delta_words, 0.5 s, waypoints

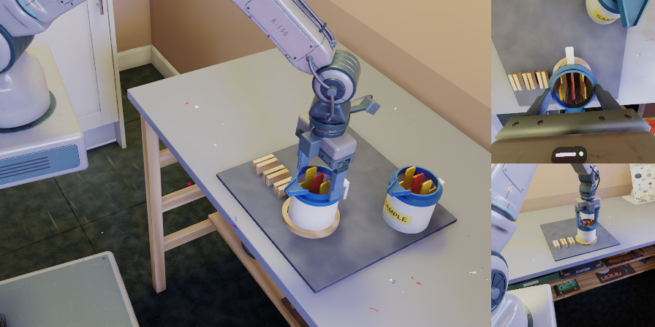R 179 751 823, 0 100 0, 53 0 -85, 84. Base. Camera 1687, 4 66 75, 100 -6 0

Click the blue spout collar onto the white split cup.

R down 16 close 10
